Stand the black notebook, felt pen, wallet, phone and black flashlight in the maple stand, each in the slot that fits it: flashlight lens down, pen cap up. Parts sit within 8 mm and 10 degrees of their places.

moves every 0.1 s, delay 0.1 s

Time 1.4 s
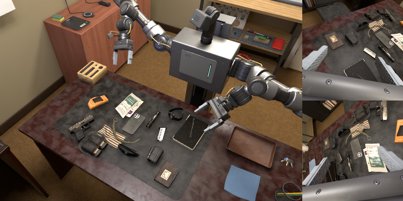C548 R452703501493570429426544551110e447661612 L551719414424562479476503597110e660683407

hold
R500498500 L500498500
R500494500e500494500 L500494500e500494500
R500488500e500488500 L500488500e500487500
R500482500e500482500 L500481500e500482500
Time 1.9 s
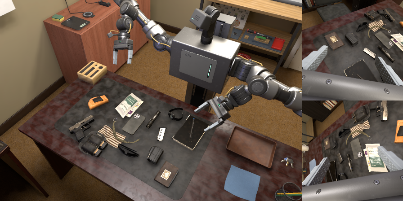C548 R452701501493570429426544551110e448660612 L551717414424562479476503597110e660683408

R500477500e501478500 L500476500e500478500
R500473500e502476501 L500474500e500476500
R500475500e501477500 L500476500e500477500
R500478500e500478500 L500478500e500478500
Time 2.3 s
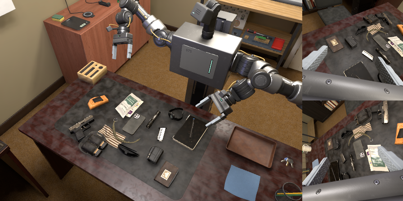C548 R452691501493570429426544551110e448651612 L551707414424562479476503597110e660674408

R500480500e499479500 L500479500e500479500
R500479500e500479500 L500479500e500479500
R500477500e501478500 L500478500e500478500
R501478500e500479500 L500479500e500479500
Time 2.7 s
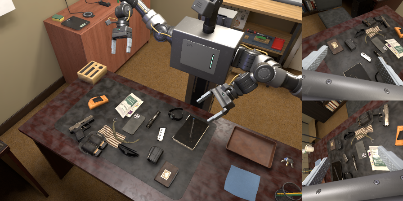C548 R452682501493570429426544551110e448642612 L551699414424562479476503597110e660665408

R501479500e500480500 L500479501e500479500
R500481500e500481500 L500480500e500481500
R499482500e500481500 L500481500e500481500
R500481501e499481500 L500481500e500481500
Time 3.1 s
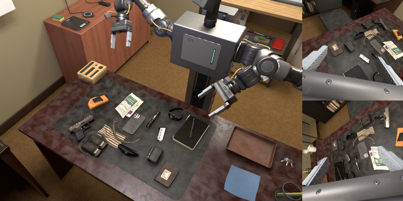C548 R452674501493570429426544551110e448634612 L551690414424562479476503597110e660656408

R501479500e500479500 L500480500e500479500
R500480500e500480500 L501480500e500480500
R500480500e500480500 L501480500e500480500
R500480500e499480500 L500480500e500480500
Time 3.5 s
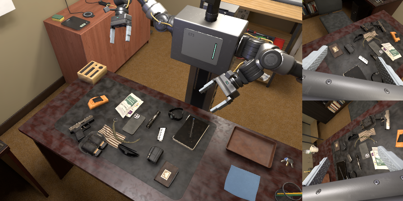C548 R452666501493570429426544551110e448625612 L551682414424562479476503597110e660648408

R500481500e499480500 L500481500e500480499
R500486500e497482499 L500485500e500483499
R500492500e498489500 L500492500e500490499
Re499496500
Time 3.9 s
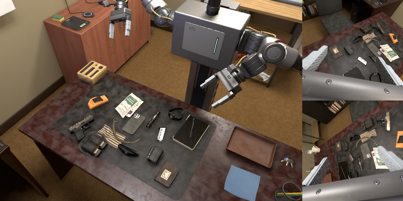C548 R452659501493570429426544551110e448617612 L551675414424562479476503597110e660640408

L500500500
hold
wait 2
B500500504
B500500513
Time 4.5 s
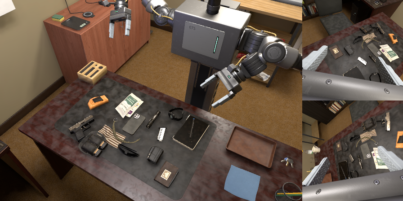C548 R452659501493570429426544551110e447616612 L551675414424562479476503597110e660639407

B500500525
B500500535
R502499499 L502500499 B500500544
B500500553
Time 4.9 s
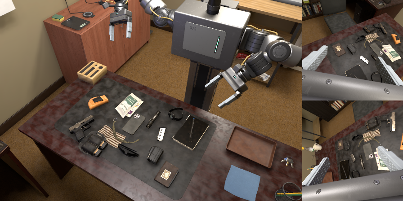C548 R454659493497570429423544546110e443617604 L559675413426562474470503595110e668639413

R501500499 B500500561
L501499500 B500500568
B500500574
B500500579
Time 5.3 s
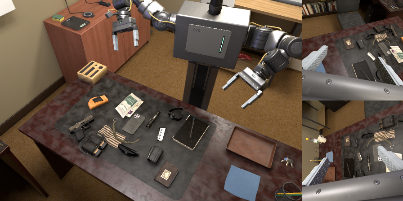C548 R464659473509570429416544533110e434616580 L581675412431562462454503589110e689639430

R501499500 L501500501 B500500582
L501500501 B500500584
B500500584
B500500583
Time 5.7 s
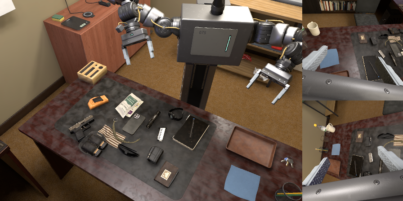C548 R483659449525570433411544512110e429616546 L611675416442562447435503576110e711639460

B500500580
B500500577
B500500573
B500500566
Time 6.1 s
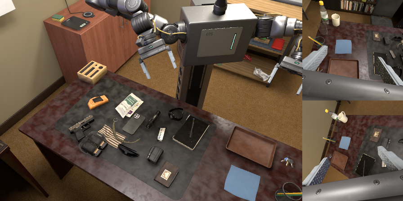C548 R507658430540570441411544491110e432616512 L638675428455562435419503558110e726639493

B500500558
B500500549
B500500540
L499500499 B500500530
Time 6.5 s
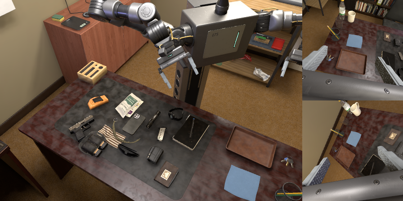C548 R527658419550570449413544476110e439616487 L657675441467562428410503543110e732639520

R498500500 B500500520
L499500499 B500500510
R498500500 B495500502
B486500499
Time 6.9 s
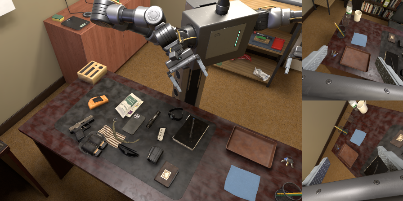C548 R535658416553570452415544470110e442616478 L663675446472562426407503537110e733639530

L498499502 B473500499
R498498505 B462500500
L498497505 B451500500
B443500500
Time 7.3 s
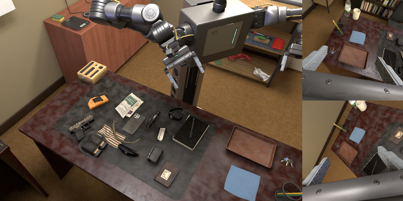C548 R531659424553570452415544470110e438617487 L659675454472562427407503538110e729639539

B437500500
B434500500
B431500500
B432500501
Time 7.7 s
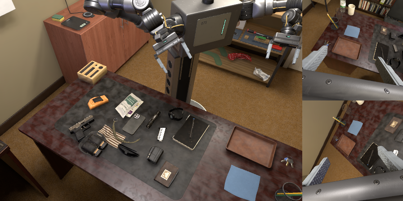C548 R521659448553570452415544470110e428617511 L649675477472562426407503538110e719639562

B436500501
B443500500
B450500500
B460500500
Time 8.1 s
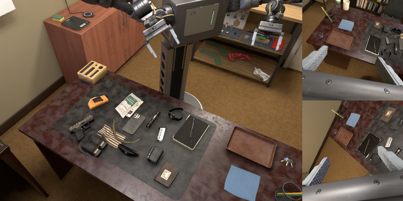C548 R510658474553570452415544470110e418617535 L638674503472561426407503537110e709639587

B472500500
B484500500
hold
hold
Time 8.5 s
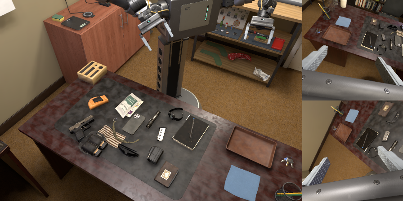C548 R505658486553570452415544470110e413617547 L633674515472561426407503537110e703639598

hold
hold
hold
hold
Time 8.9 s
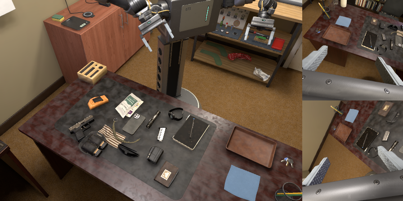C548 R505659484553570452415544470110e413617547 L634675514472562426407503537110e703639598

R500500499
R499501495501501498500
R497502492502503496500
R495503490503504494500
